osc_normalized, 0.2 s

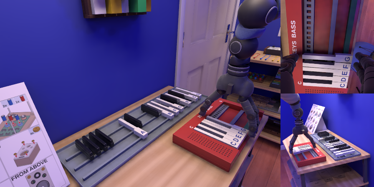R 634 -244 59, 0 0 -100, -100 -7 0, 152, tips 0 -91 176, 15 87 178, -15 87 178. Base. Camera 442 356 438, 66 -61 -43, -69 -72 -3

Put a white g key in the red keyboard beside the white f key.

[0.001, 0.000, 0.053, 0.000, 0.000, 0.000, -1.00, 0.000, 0.015, 0.000, 0.000, 0.000, 0.000, 0.000, 0.000, 0.000, 0.000, 0.000, 0.000]
